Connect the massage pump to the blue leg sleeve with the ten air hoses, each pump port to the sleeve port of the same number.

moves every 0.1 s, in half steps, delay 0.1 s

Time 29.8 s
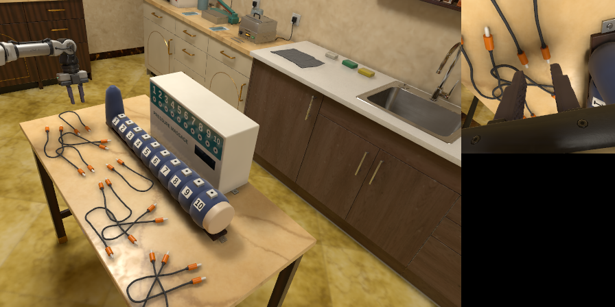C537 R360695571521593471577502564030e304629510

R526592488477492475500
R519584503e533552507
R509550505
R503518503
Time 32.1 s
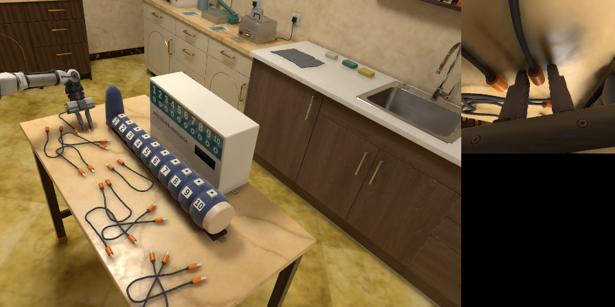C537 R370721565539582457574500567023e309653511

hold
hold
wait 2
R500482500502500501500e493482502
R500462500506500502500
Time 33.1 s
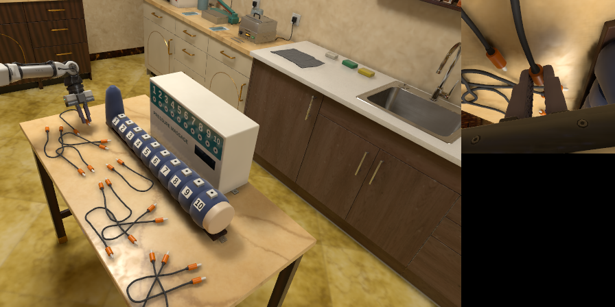C537 R371707563532590470575495566013e297638508

R516434469563510534500e472368477
R516440466563512537500
R518442466561512539500
R520444467559512542500e535422496
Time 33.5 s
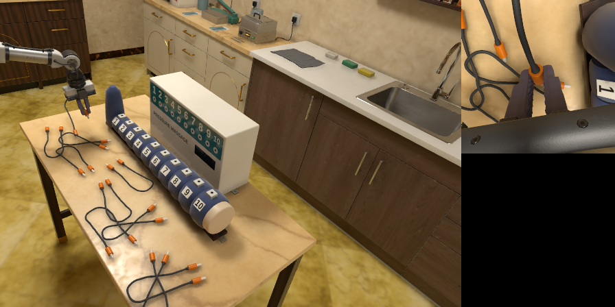C537 R374694556507599513582487556013e295612503

R524446471559510545500e547468513
R534450479558508546500e566498530
R549458492554508545500e602494537
R561470505546506541500
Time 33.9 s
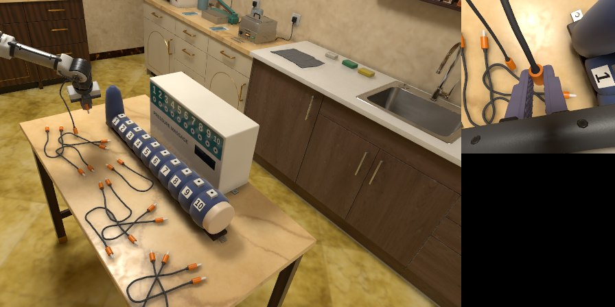C537 R379684551483586548588492546013e304608506

R570492522532504527500
R568512534515502513500
R557522535506500505500
R545518527
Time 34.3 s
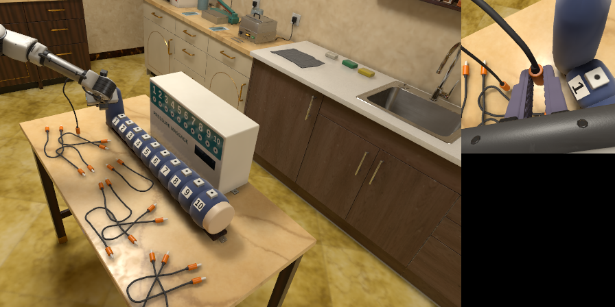C537 R392682554469567567590500543013e327609512

R527510515
hold
hold
hold
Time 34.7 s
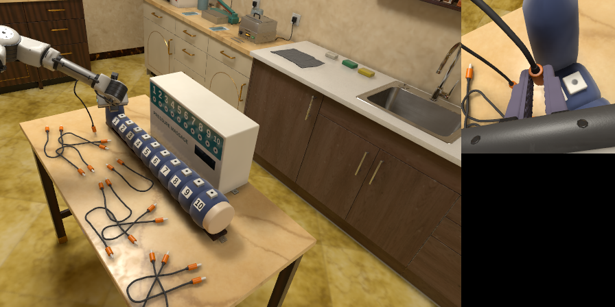C537 R399685558468566568590500543013e333613514

hold
hold
hold
hold
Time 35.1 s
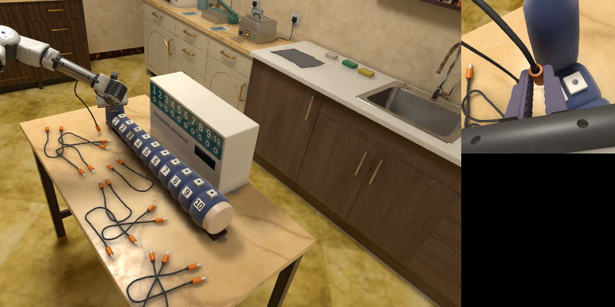C537 R399685558468567568590500543013e333613514

hold
R518504507505500504500e528498500
R534508513510500506500e550508503
R542512515513500506500e557518504
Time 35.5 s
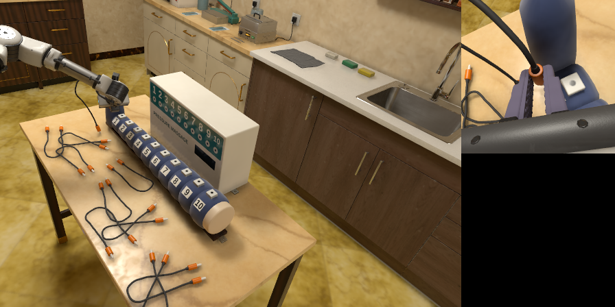C537 R401685559467565569590500543013e335612514

R540512515513500506500e553522503
R534512513510500506500e547518500
R528514510509502505500
R516516506
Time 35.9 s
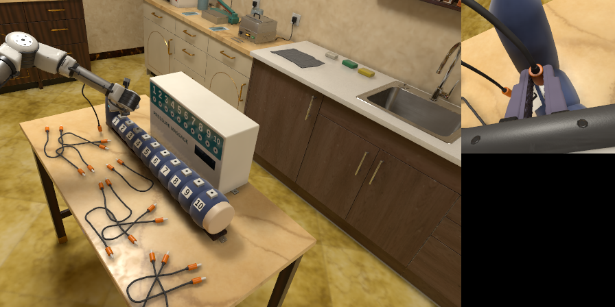C537 R408688562464557574590501543013e346616514

R506516502
R500516500
R500516500
R500516500
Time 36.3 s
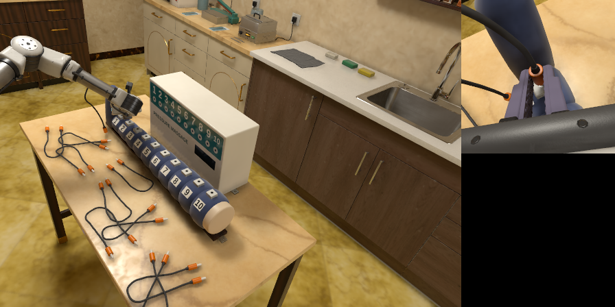C537 R410691562464556575590501543013e349619514

R501518498
R501522498498500499500
R503526500
R503532500494500498500
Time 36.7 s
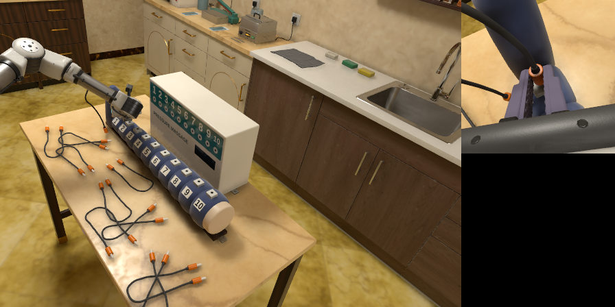C537 R409693562464555575590500543013e350621515

R503532500
R503538500493502496500
R503542500
R503542500
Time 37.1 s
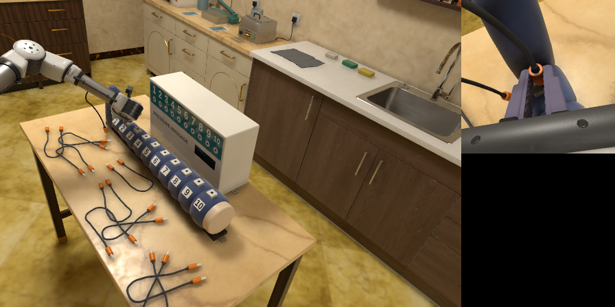C537 R409695563464555575590500544014e350623515

hold
R504528498491502498500
R504510498494502498500
R505504497496502499500
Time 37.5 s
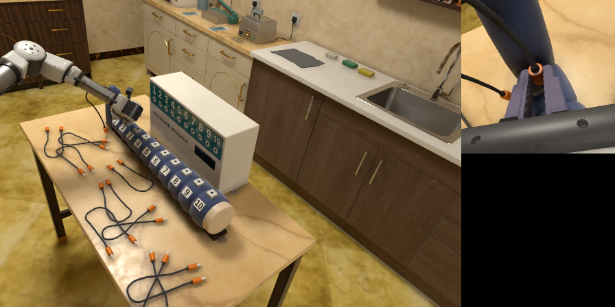C537 R409696563464555575590500544013e350623515

R505498497
R505496497
hold
hold
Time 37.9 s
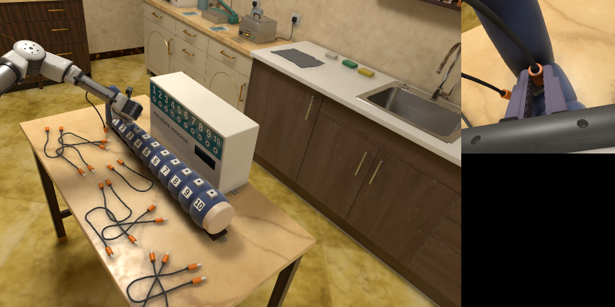C537 R409696563464556575590500543013e350623515

R500500500500500500500
hold
hold
hold
R500500500
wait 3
R500500500500500500516
hold
hold
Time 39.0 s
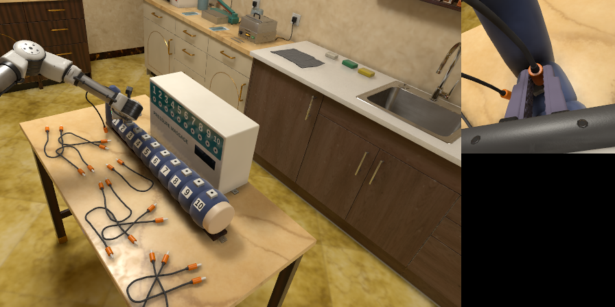C537 R409696563464556575590500543013e349623515

hold
R501498498
R509492484
R511488468500504500500
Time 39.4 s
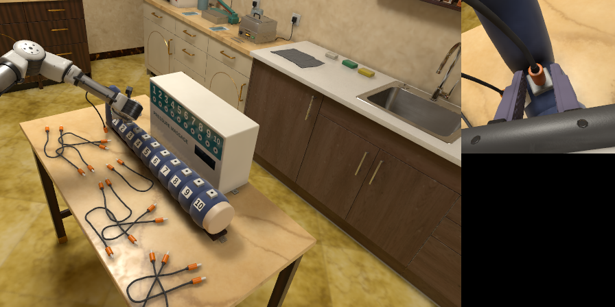C537 R409695563464556575590500543029e350623515

R497492451501512498500
R472502443504522495500
R440518447506534492500
R418536457506542492500e393470496
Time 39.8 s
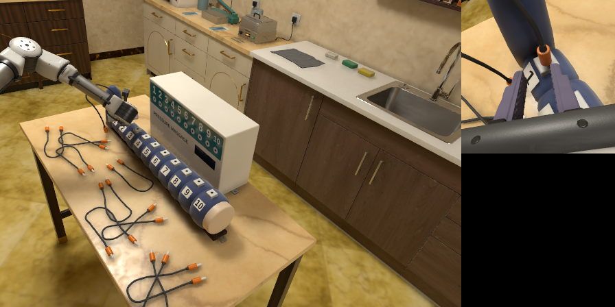C537 R407695552474555580595497532029e340619515

R412550471509548492500e387480491
R423558482511550491500e378512489
R458558504509546492500e398538490
R489550519508536494500e436538493
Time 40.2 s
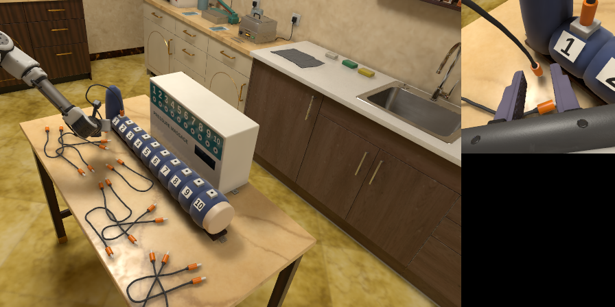C537 R391703547502550586600491503029e322617514

R503528518505520497500
R504510508
R502500501
hold
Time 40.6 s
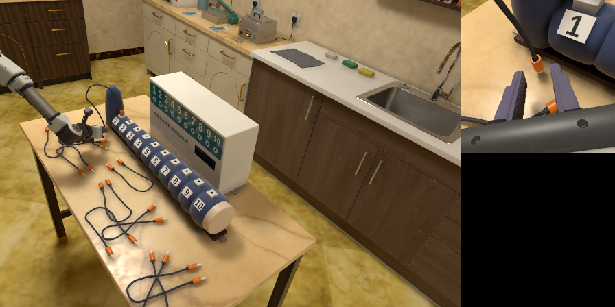C537 R390710550518546587598488486029e314623513

R500502506500500500493
R502512520500504500500e486520498
R503520531500506500500e471534497
R499516523501504498500e474528497
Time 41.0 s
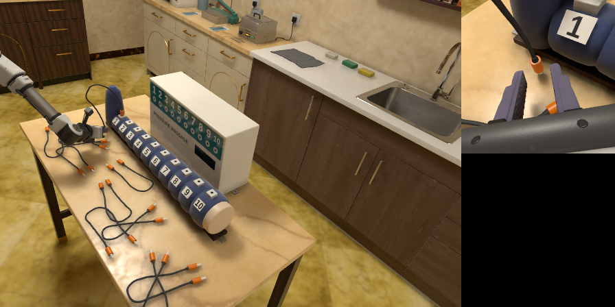C537 R391711551519546587598488485028e313624513

R501508511
R504506511500502500500
R506510521
R505514525
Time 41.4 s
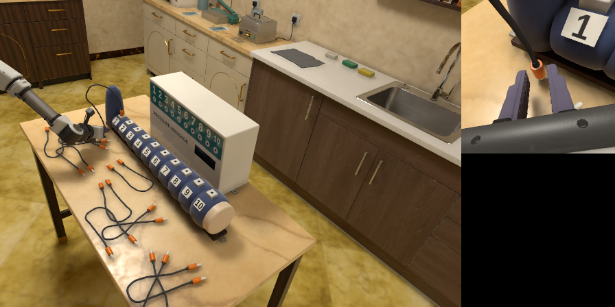C537 R391713555521546586598488483022e310628512

R505514522
hold
R500502503
R500500500500500500477
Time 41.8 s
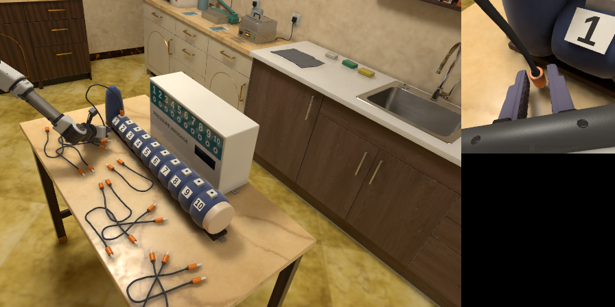C537 R392716560521546586598488482022e311630513

hold
hold
hold
hold
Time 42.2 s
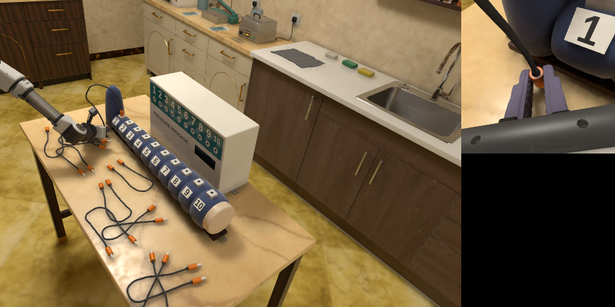C537 R392716560521546586598488482014e311630513

hold
R497480495498498496500
R493460489495496488500
R493438481486488473500
R495428475478482458500
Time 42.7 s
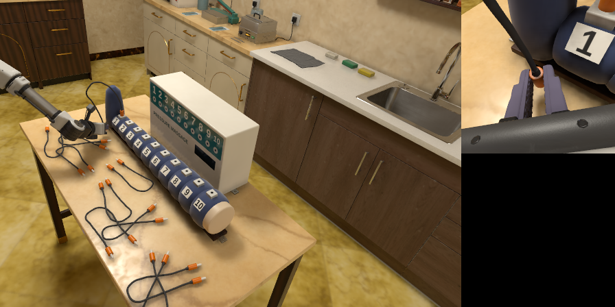C537 R391710558522547585597482485014e308627512

R499430470470474446500
R505438470465470439500
R507448470463466438500
R510452469463464438500e448524475
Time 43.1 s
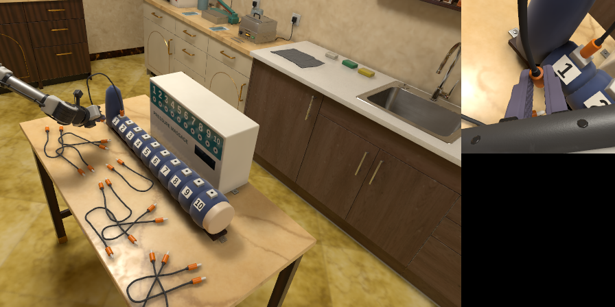C537 R391695551527558577579441516014e292626504

R510456469461462441500e458532478
R510454472460460442500e464538480
R512454471458458444500
R512456471457456445500
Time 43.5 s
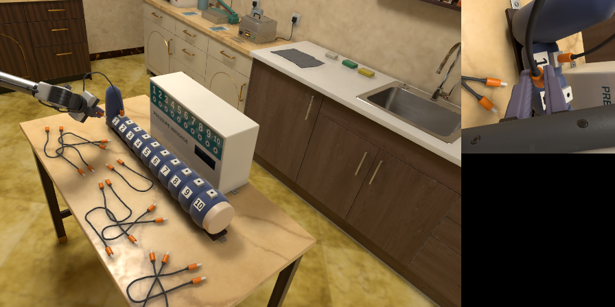C537 R393686545532565569545426550014e286631501

R516456472456456450500e495540496
R522456471455454451500e507536504
R527456471455452454500e517534511
R534458472454450456500e531532519
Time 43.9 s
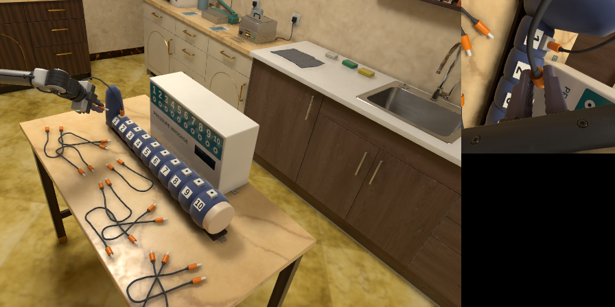C537 R397676538538574555491443582014e285641500

R550460474454450459500e551526530
R566464477453450463500e567520538
R589474484459456471500
R609482492465462476500
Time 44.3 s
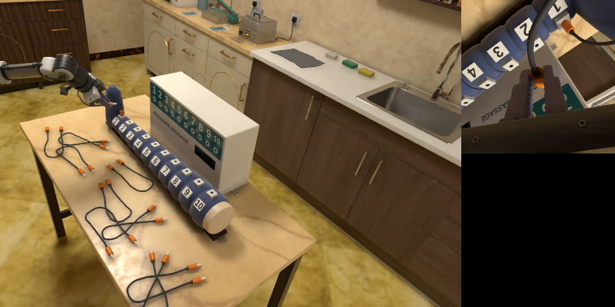C537 R408669534541580544455476586014e294645505

R618496503474470481500
R613508514480478486500e603504530
R598520530489486491500e591502519
R579530540495492496500e572508511
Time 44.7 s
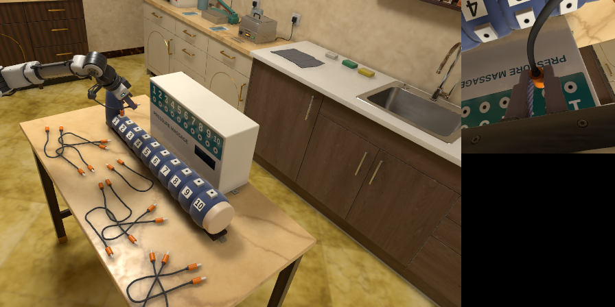C537 R434669536543583537436499577014e322647515

R559532542e550508506
R541526535
R520514522
R506506508
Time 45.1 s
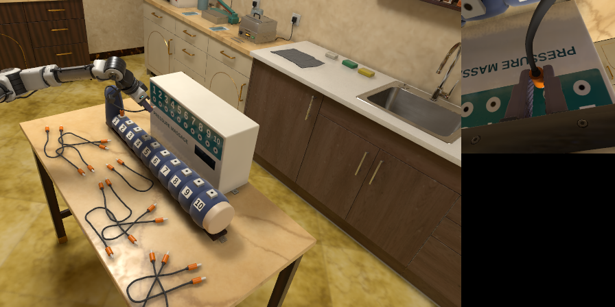C537 R443674543543583537435500576014e330648516

hold
R499500502
hold
hold
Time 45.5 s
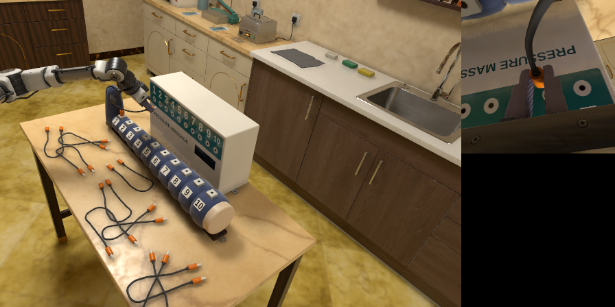C537 R443674543543582537435500576014e331648516

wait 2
R499500502
R490498515
R480496530
R474494541497500500500
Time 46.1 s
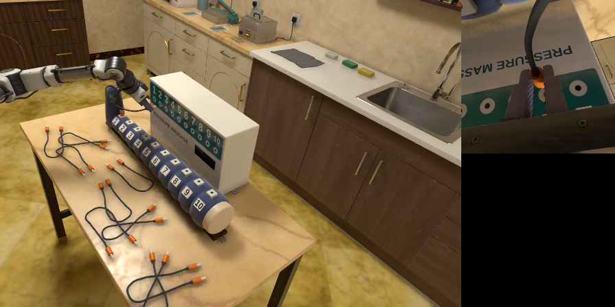C537 R442674545543582537435499576014e330648516

R474494541
R479496537499500502500
R486496532e494492500
R498498524e499488502
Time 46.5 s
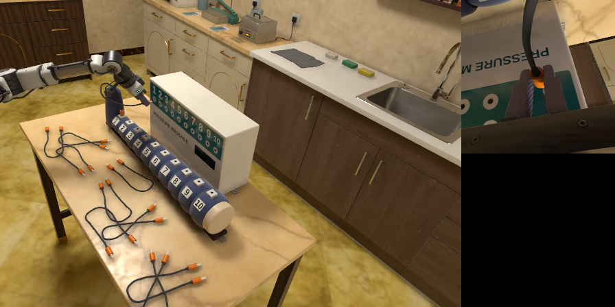C537 R437673553543583536435500576014e327649515

R506500518e509492502
R512500510
R512500510
R514500512
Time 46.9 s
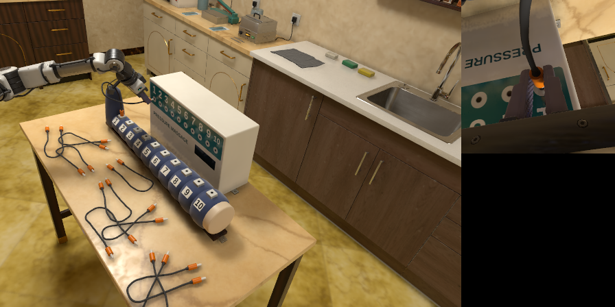C537 R439673557542583536435500576014e328647516

R514500512
R514500514
R516500516503500497500
R517500517
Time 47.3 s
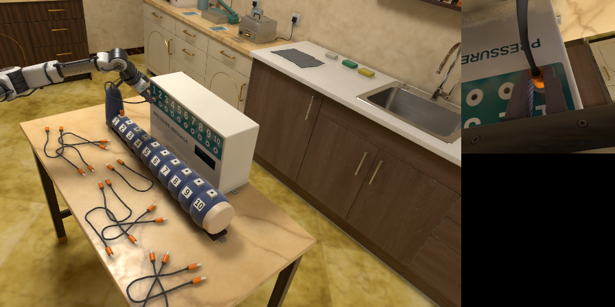C537 R441673559542584535435500576014e331647516

R520502520
R525502523504498495500
R525502523505498494500
R523500522
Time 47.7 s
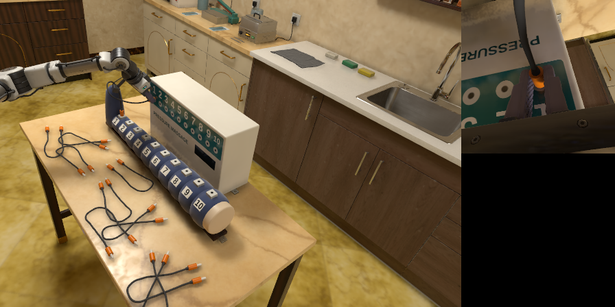C537 R442673560542584535436500577014e333647516

hold
R514500514507498495500
R506500508505498497500
R500500503
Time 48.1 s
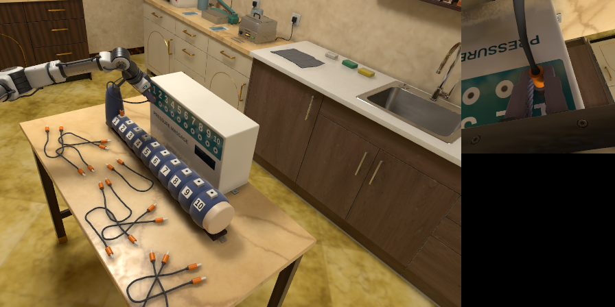C537 R442673560542584535436500577014e333647516

R497500500501498498500
R498500499
R498500499
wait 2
R496500499500498500516
Re494494500
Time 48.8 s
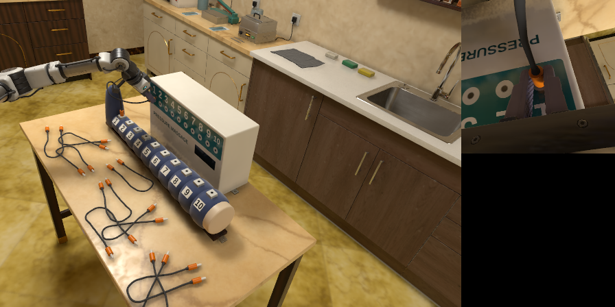C537 R442673560543583536436500577014e333647516

R496500499
hold
R498498499500500500500
hold
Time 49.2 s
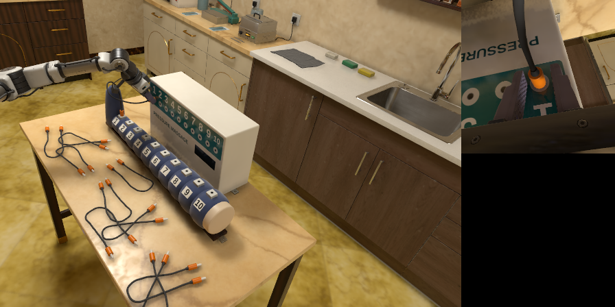C537 R441673560542583536435500576030e332646516

R497486497495500506500
R489462491486500517500
R482432485477500528500
R473410480469498537500
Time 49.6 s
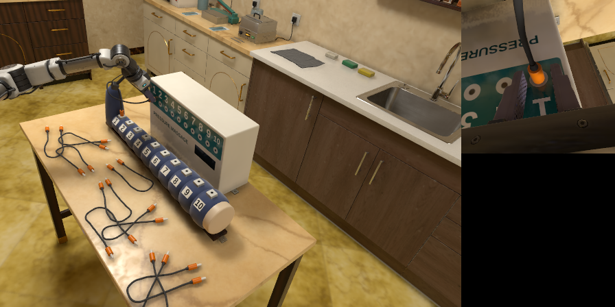C537 R441669559538587532435500576030e334643516

R469396474465498541500e580398492
R468394470463500544500e588384480
R453408460465506536500e543390476
R429436448472516521500e469416484
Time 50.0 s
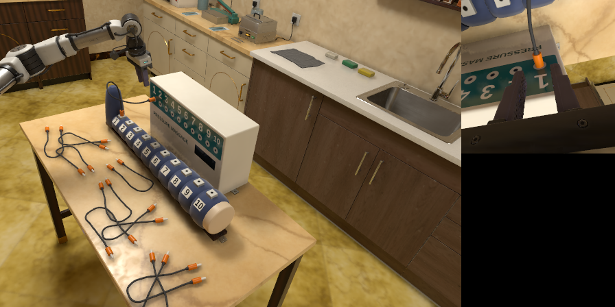C537 R435650554511599510435500576030e350623515

R404474440483524504500e398450497
R392508433489528491500e351476497
R392536430494532482500e335514494
R395554435497538476500e337554488
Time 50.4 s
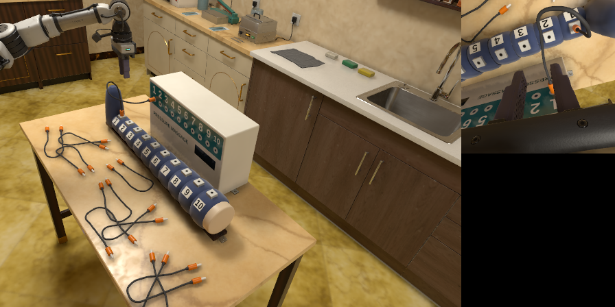C537 R414643540506600495450508586030e325611512

R406572450498544472500e352588483
R422596468499548467500e372612475
R444614489501548464500e397628470
R462624505504548464500e422632465
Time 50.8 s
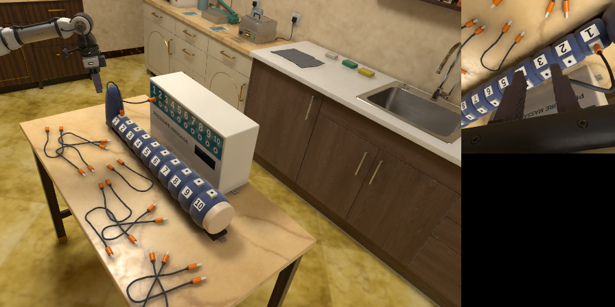C537 R396660531524596490482515597030e297632508

R474628515507546467500e447632463
R479630519510544467500e460624458
R486630517510538469500e475628452
R490630512512532473500
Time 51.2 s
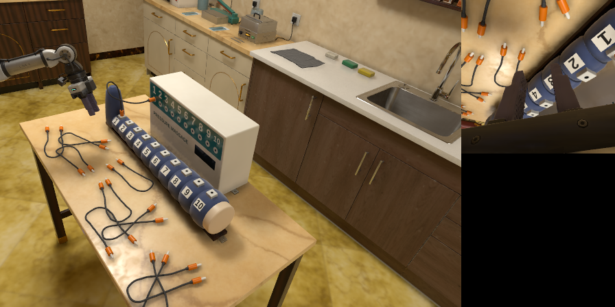C537 R391683534541590485514510599030e289653502

R498620506508524481500
R502602501506514490500
R503568500504506495500
R501530498
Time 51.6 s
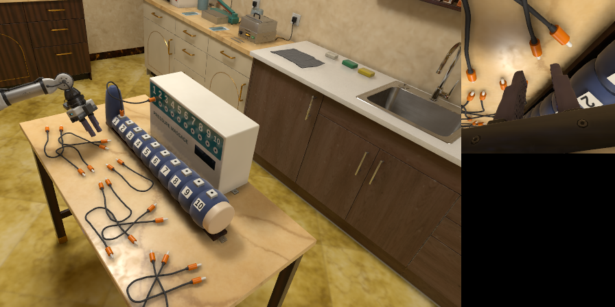C537 R390707536551584482532501595030e289673493

R500506500
hold
R500500500500500500500
hold
R504508498500500497497
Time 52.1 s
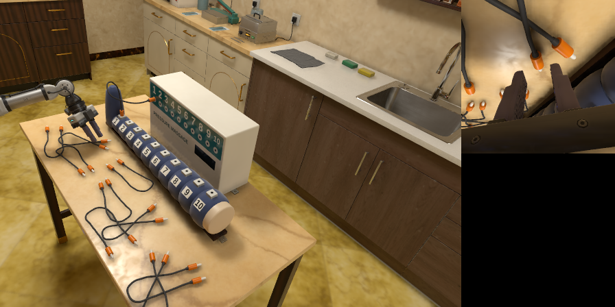C537 R390711536552584483532500595030e289676492

R512526495498502493500e504516493
R518536491496502492496
R518532491498502493500
R516526493
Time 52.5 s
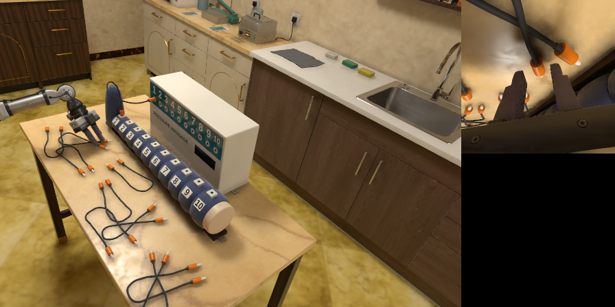C537 R393717535555581481533500594026e290679490

R515522494
R511516496
hold
hold
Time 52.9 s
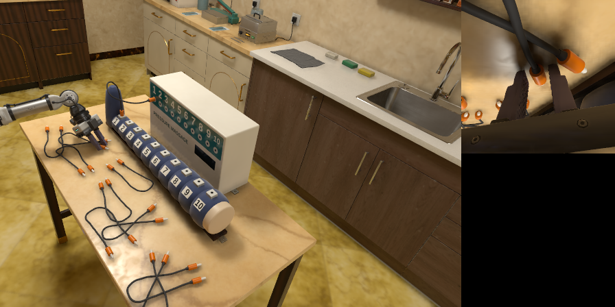C537 R395720534556581481534499594026e292682490

hold
R500502500499500502474
hold
hold
hold
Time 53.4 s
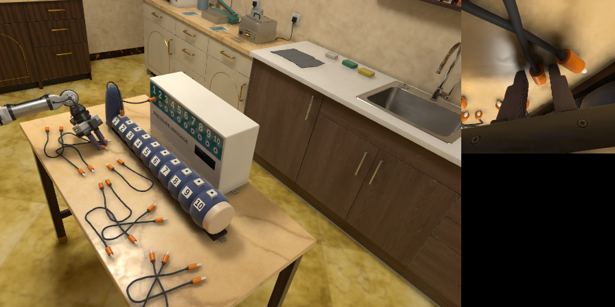C537 R395720534555581480534500594026e292681490

hold
hold
hold
hold
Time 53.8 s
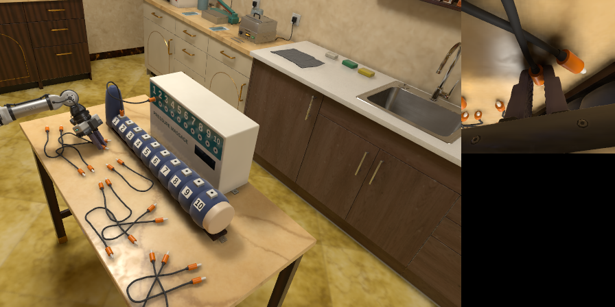C537 R395720534555581481533500594014e292681490

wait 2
R500478500513506500500
R500452500527512502500
R493434505546522505500e473454511
R489430507558530509500
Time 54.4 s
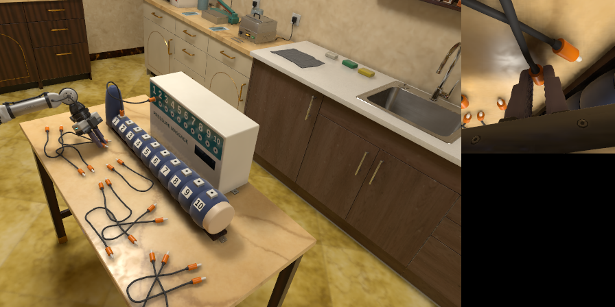C537 R395714534554584488539488591014e289677491

R485436508565534516500
R484444510564534520500
R481452510563536524500
R481456510562536529500
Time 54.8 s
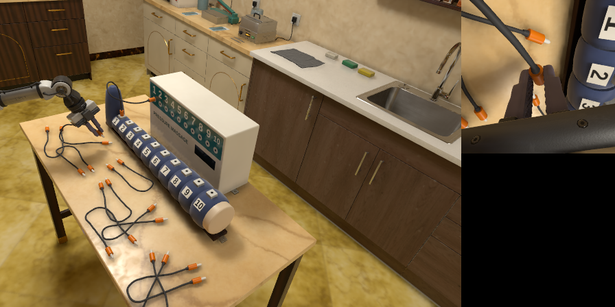C537 R392703535545588513559460570014e284668493

R481454510560536535500
R481452510557534541500e498414524
R481444510553532542500e505406525
R481438510549530544500
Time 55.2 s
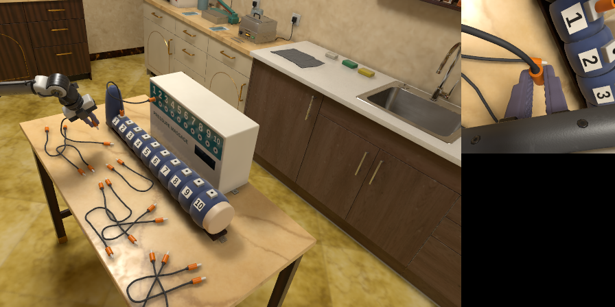C537 R389693537531585542583455531014e282653496

R481428510542526543500
R482420509535520540500
R486414507524514531500
R490412505518510523500
